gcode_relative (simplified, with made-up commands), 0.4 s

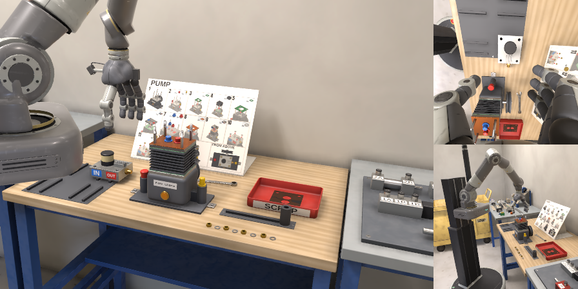R 345 391 988, 0 0 -100, 70 72 0, 105, tips 0 -65 176, 30 63 178, 0 63 178, -30 63 178. Base. Camera 46 -879 1354, 42 85 -33, 90 -43 4

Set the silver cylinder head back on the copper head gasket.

G91 G1 X-20.9 Y37.1 Z-66.2 A0.2 B0.2 C0.4 S105.7
